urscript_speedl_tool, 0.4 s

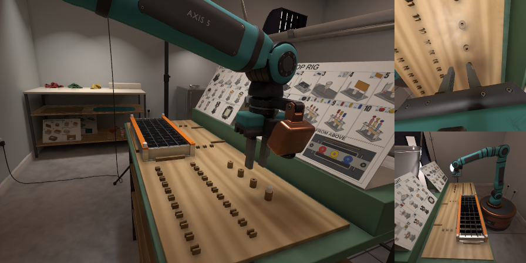R 149 200 458, -1 100 1, 93 1 37, 28. Camera 299, 1 27 96, 100 -5 0

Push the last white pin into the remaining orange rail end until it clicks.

speedl(in_tool([-0.052, 0.041, 0.059, 0.00, 0.00, 0.00]), a=5)
rq_move(190)
